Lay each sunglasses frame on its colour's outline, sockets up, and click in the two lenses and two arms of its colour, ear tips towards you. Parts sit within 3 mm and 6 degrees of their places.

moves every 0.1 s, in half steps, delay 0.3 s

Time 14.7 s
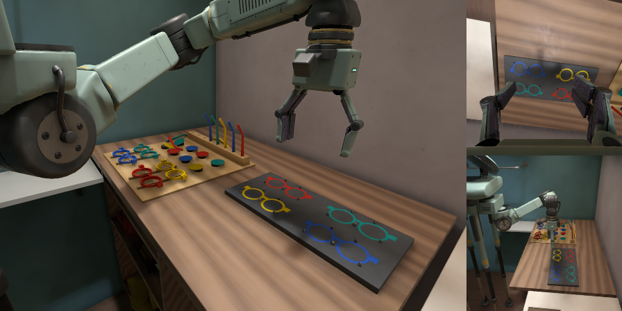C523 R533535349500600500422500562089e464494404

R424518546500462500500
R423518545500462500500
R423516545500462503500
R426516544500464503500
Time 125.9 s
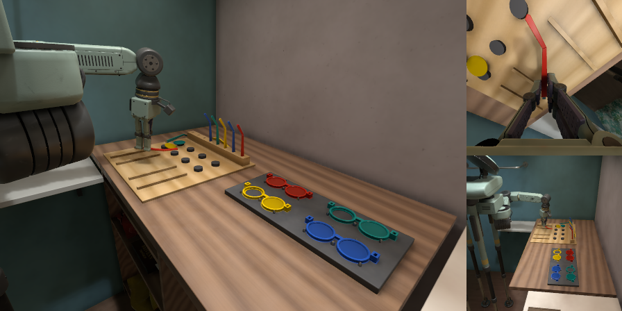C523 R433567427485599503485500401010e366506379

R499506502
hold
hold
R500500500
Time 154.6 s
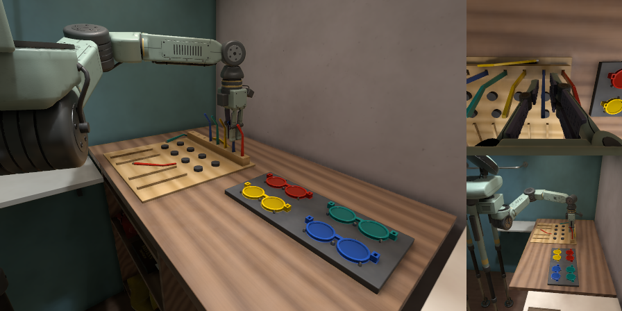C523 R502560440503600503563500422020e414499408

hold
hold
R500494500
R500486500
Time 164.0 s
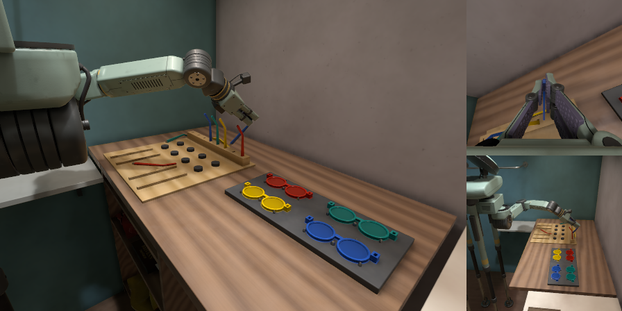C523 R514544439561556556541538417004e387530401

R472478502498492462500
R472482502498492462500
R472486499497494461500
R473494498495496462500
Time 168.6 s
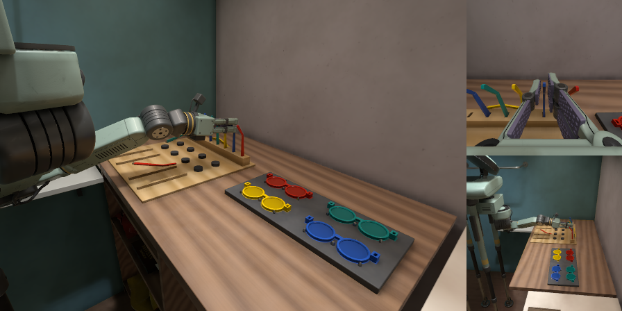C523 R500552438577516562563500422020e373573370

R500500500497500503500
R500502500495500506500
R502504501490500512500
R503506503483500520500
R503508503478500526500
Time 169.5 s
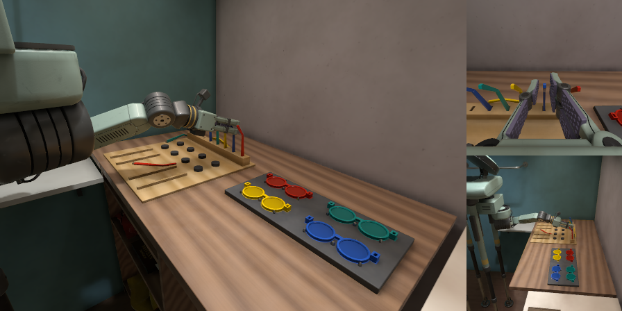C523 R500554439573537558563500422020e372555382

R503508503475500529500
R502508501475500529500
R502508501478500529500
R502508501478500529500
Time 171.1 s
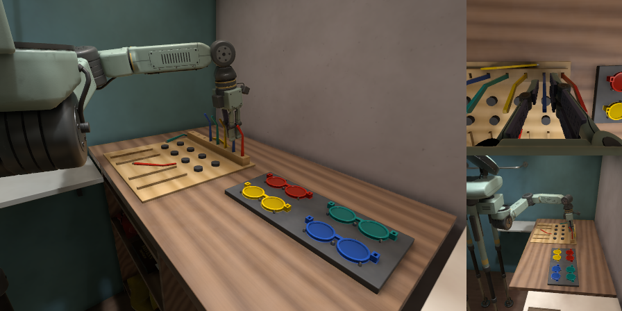C523 R502560440510599507562500422020e411509410

hold
hold
hold
hold
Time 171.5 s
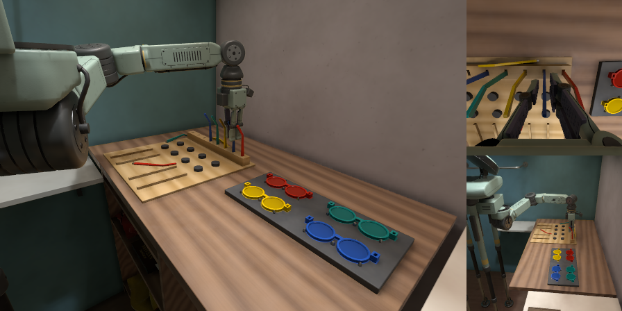C523 R502560440503600503562500422020e414509411

hold
R500502500
hold
R500502500
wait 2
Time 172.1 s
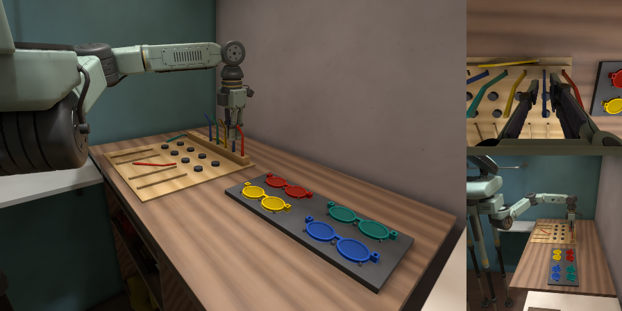C523 R502560440503600503562500422020e414509411

R500498500501498498480
R498498499503496497500
hold
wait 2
R500494500
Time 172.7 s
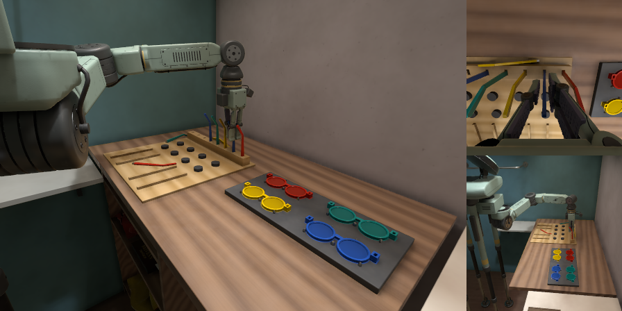C523 R501560440504600504564500423008e413509410

R500486500
R498470499
R500454497
R501442498
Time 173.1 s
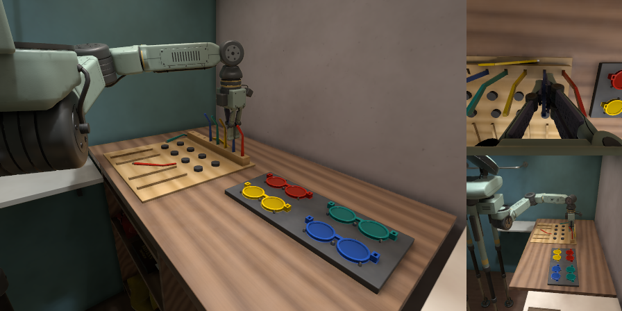C523 R501559440504600504564500423004e413508410

R507440498
R527450499
R548466499
R553486490499500502500
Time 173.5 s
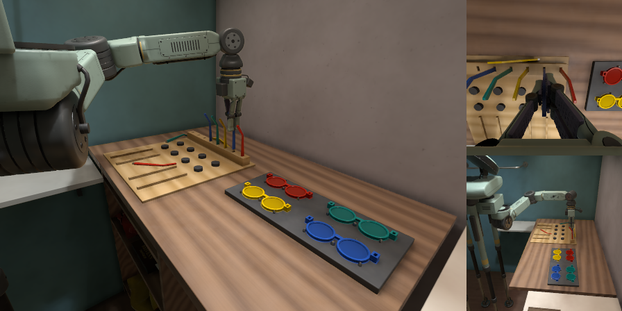C523 R502549439505600504564500423004e415503409

R548496478
R544500454
R547500432
R550498414
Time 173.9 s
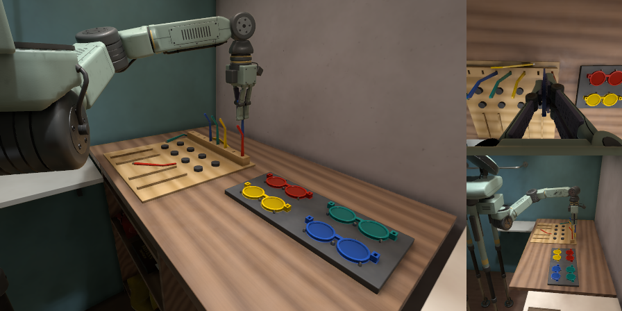C523 R511543438504600503564500423004e425500410

R549498405499500502500
R546498405
R546500403497500500500
R547500398497500500500
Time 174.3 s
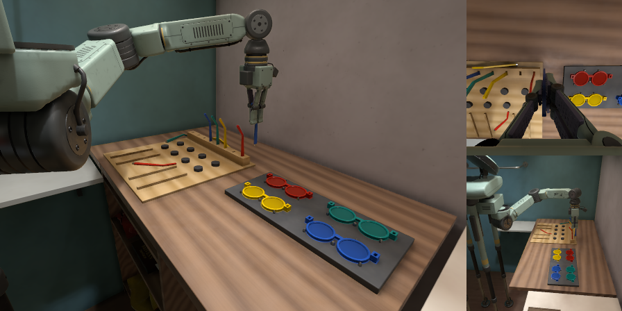C523 R521543422504600504564501423004e431497410

R546498400
R546498403
R546500403497500500500e563494491
R547500401e568494487
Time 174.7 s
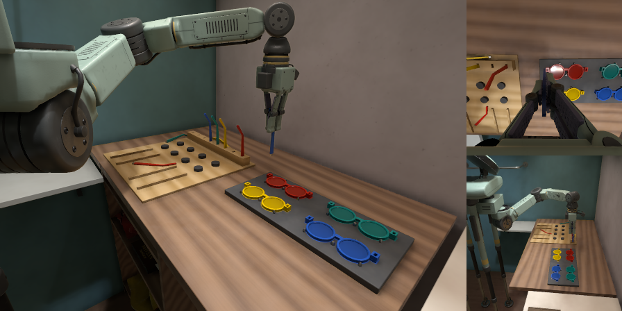C523 R529543404503600503564501423004e439495409

R546498400e570490483
R543498403499500502500
R544500401e578506479
R547500401e585520478
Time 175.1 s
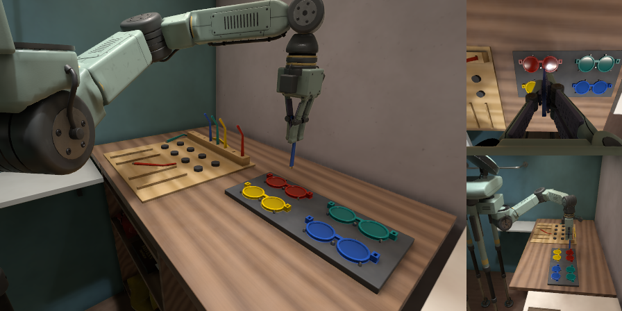C523 R540543380502600502564500423004e455491406

R546498403e583514471
R544498401
R546498403499498502500
R545502404
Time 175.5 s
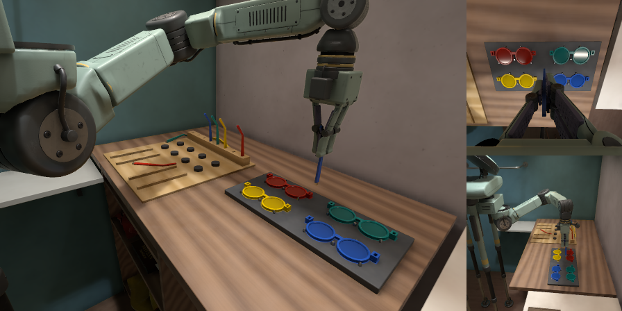C523 R550542359501600502564501423004e473493400

R546506403
R540516413
R531524429
R519530459
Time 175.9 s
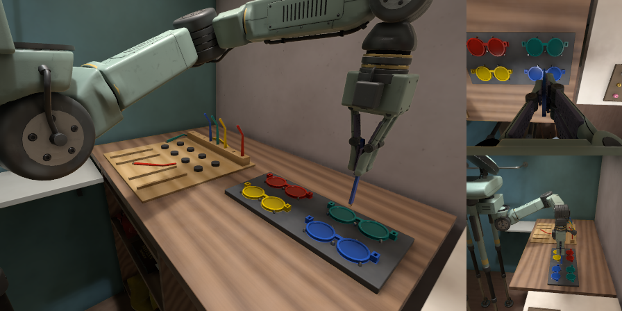C523 R558542341500600501565501424004e485492392

R510530482
R504526495
R500516500
R499508502
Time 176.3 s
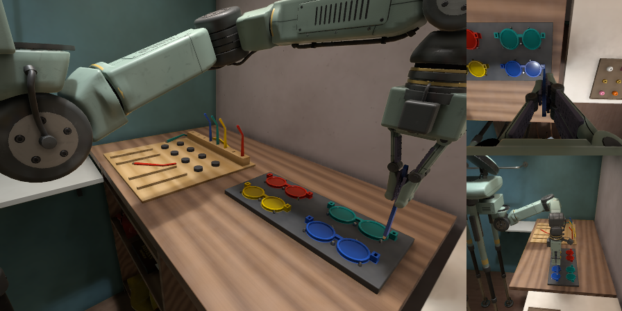C523 R565548326500600501565501424004e496494383

hold
R500500500
hold
hold
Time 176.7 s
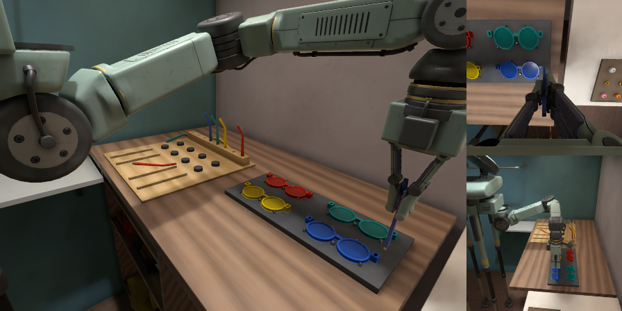C523 R565551326500600501565500424004e496495384

R497500503499502502500
R496502507
R494506510
R492510509
R494514508
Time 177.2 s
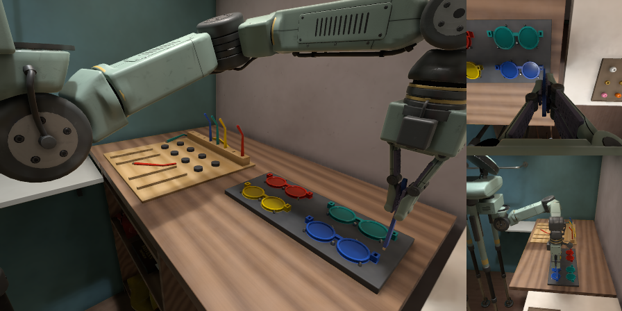C523 R565551326500600501564501423004e496495384

R496518505
R499518502497500500500
R500516500
R500514500
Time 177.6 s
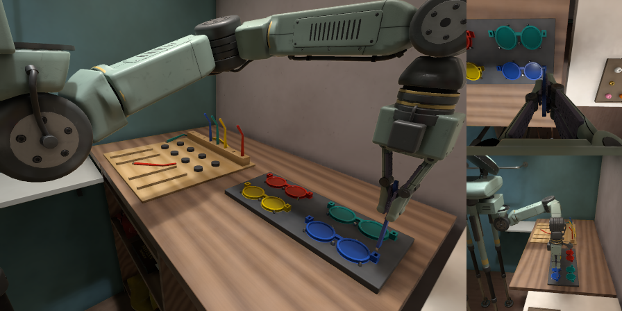C523 R564553328500600500564501423004e495496386

R500514500
hold
hold
hold
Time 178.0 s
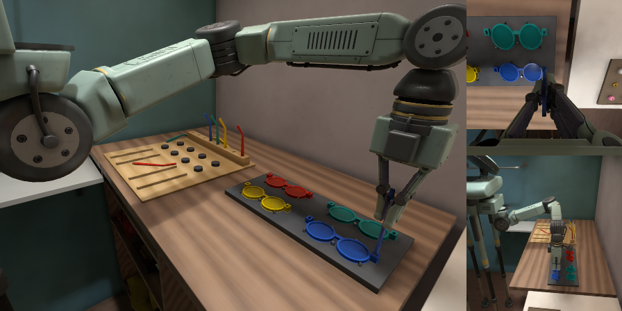C523 R563557328500600499564500423004e495498387

hold
R500508500
R500516500
R499524502500500503500
R500534503
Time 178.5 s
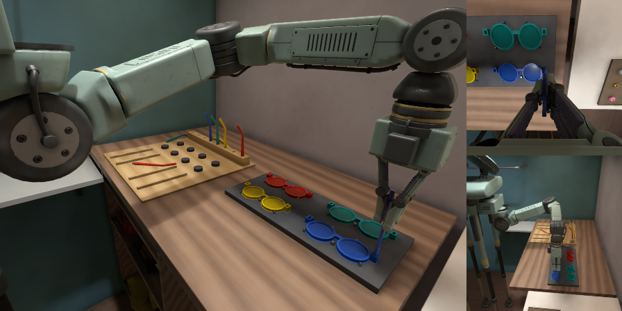C523 R563557328500600499564500423004e495498387

R502540504499500504500
R500538503499500504500
hold
R500518503
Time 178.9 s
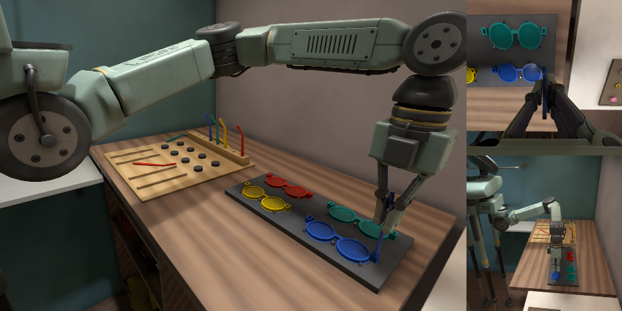C523 R563559328500600500564500423005e495499387

hold
hold
R499508502500500500500
R499502502501500498500
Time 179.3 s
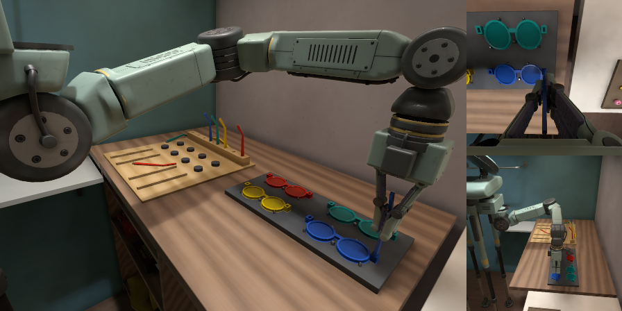C523 R564562328498600499564500423004e496500387

R500496500501500498500
R502492501
R500490500
hold
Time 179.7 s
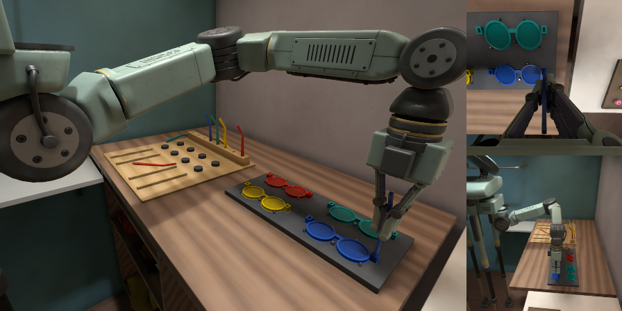C523 R563562328499600500564500423004e495500387

hold
hold
hold
R500504500
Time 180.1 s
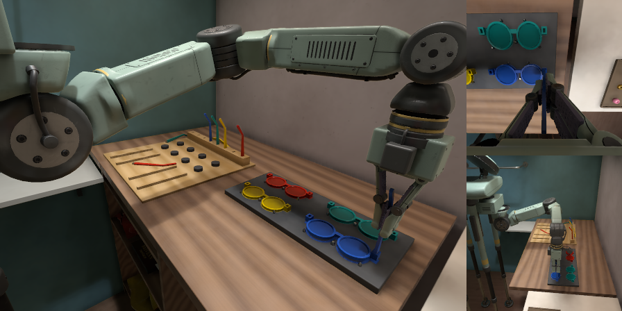C523 R563560328499600500564500423004e495499387

R501506498500498500500
R501506498
R500504500500500500514
hold
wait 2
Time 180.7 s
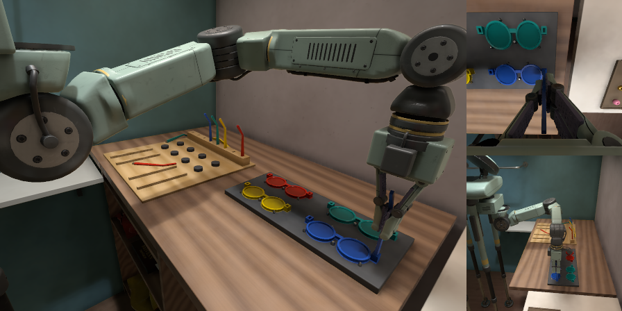C523 R564561328499600500564500423004e495500387

hold
hold
hold
hold
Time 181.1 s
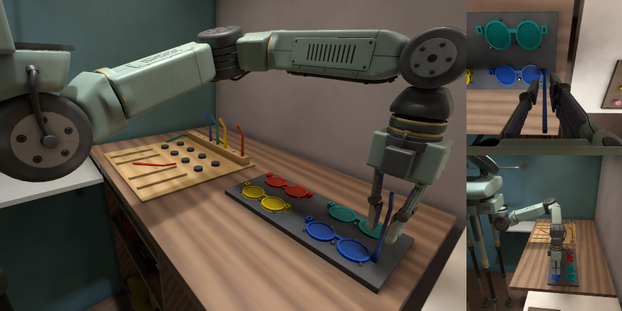C523 R563562328499600500564500423020e495500387

R500496500
R500486500
R500468500
R500448500
R500424500
R502406501
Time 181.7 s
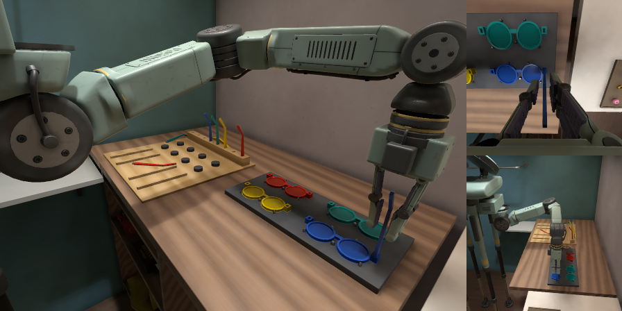C523 R563558328499600500564500423020e495498387

R506410505e497468485
R511426509e502478486
R517454517
R513482524
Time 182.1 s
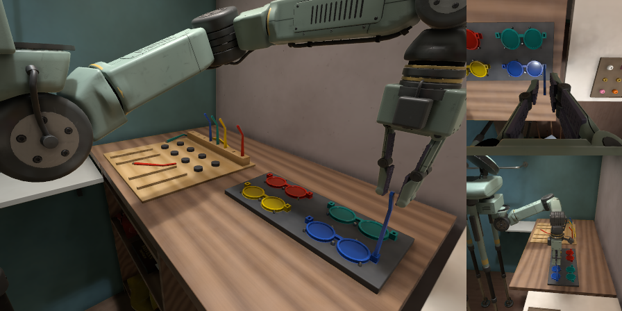C523 R564541328500600499564500423020e494491384

R498498540
R477500554501500498500
R460498571
R450498584
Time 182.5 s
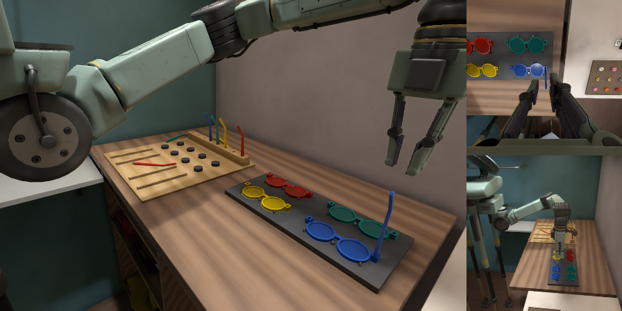C523 R566534334499600500564500423020e493489384

R444500591
R438500594500500500500
R438498594
R438498594
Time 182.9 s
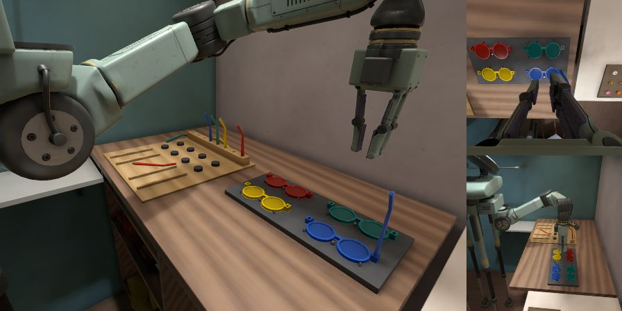C523 R556534351501600500564500423020e479489395

R439498593503500500500
R439498590e422518530
R439498590
R438500594
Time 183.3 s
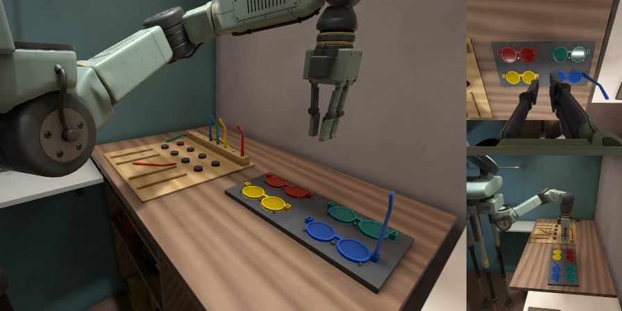C523 R545534368501600500564499423020e465491402

R439500590502502501500
R438498592
R439498590501500498500
R441498591
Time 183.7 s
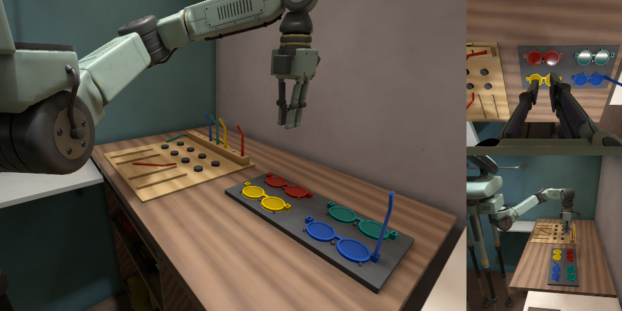C523 R530534390502600501563500423020e444495409

R441498591e437500497
R438498594e438486489
R438498592503500500500e442492490
R438498592
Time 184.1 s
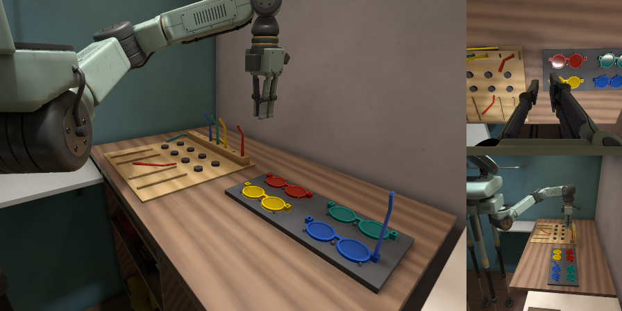C523 R519533407503600501563499423020e432498410

R439500593
R441500591
R439500593503502500500
R438502592
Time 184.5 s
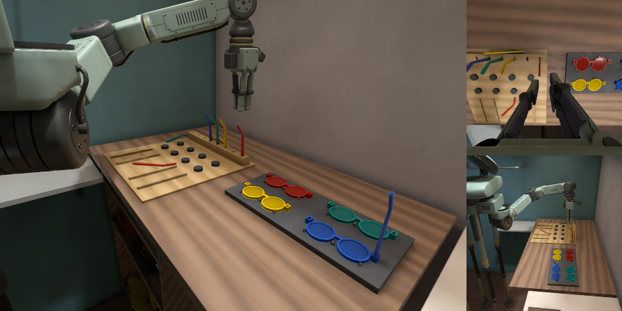C523 R504533430503600502563499423020e418498409

R442510587
R452518575
R467526554e490502497
R483532530e485496493
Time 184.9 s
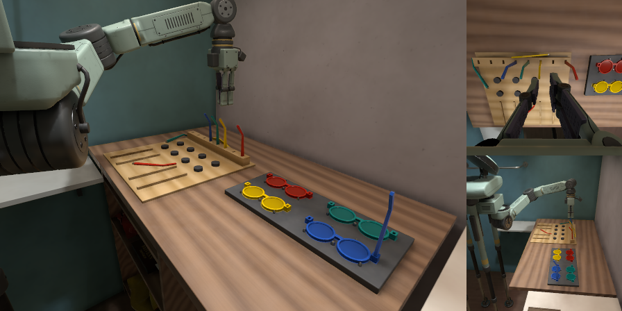C523 R493533447503600502563500422020e414499408

R492526512e491494495
R500516503501500498500
R503508500
hold
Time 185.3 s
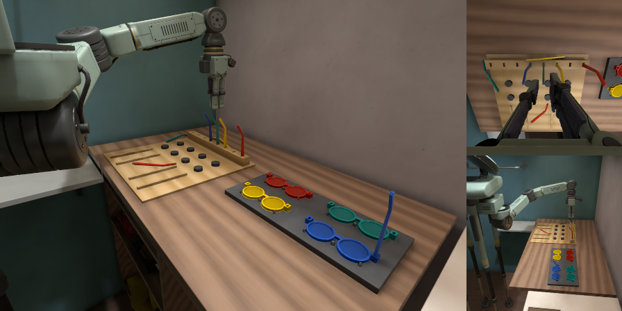C523 R486539457503600503563500422020e412500408

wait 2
R501502498
R503508500
R503524500
R503540500
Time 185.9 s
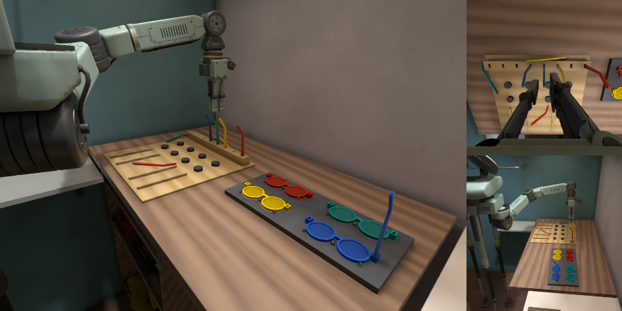C523 R487540457504600503563500422020e411501408

R503556500
R503568503
R503562503
R502550501
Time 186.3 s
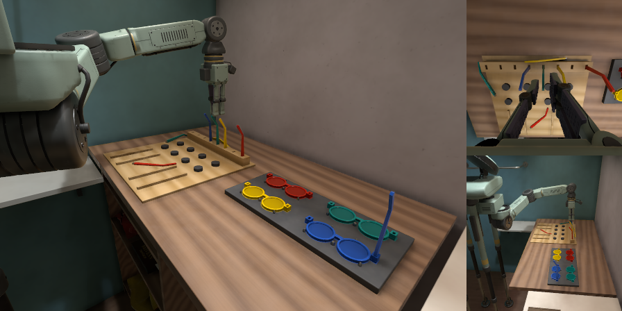C523 R487545457504600503563500422020e410503408

R500530500
R500518500500500500480
hold
R499500502
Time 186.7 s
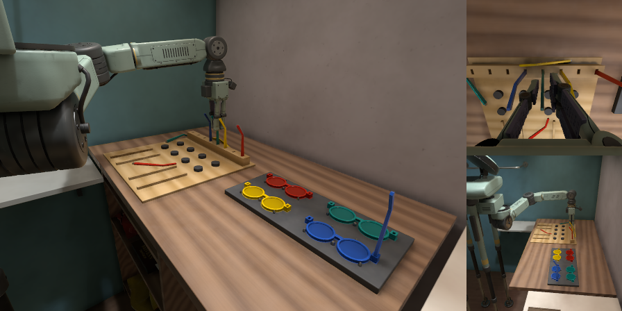C523 R488559458504600503563500422020e409510409

hold
R499500502
hold
hold
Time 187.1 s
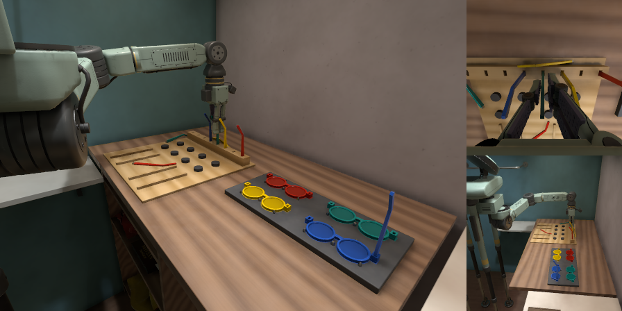C523 R488560458504600503563500422009e409510409

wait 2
R500494500
R500486500
R498468499
R500452497
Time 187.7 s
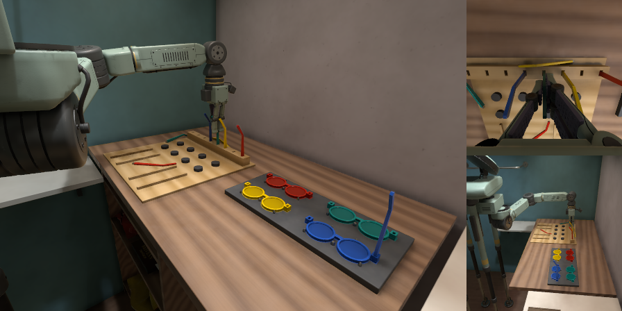C523 R488560458504600503563500422004e409510409

R504440498
R513438498
R535452499
R557470498
